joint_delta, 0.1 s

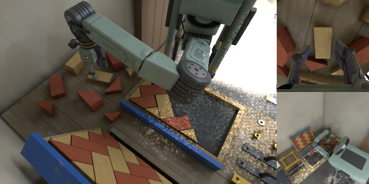R joints -10 108 73 107 67 99 -22, 522 -328 916, -1 -1 -100, -99 -17 1, 64. Torso joints 547. Base. Camera 860 20 1454, -48 -23 -84, -42 91 -1

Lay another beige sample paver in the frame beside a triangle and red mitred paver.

R497489514515514486496500 B500500500
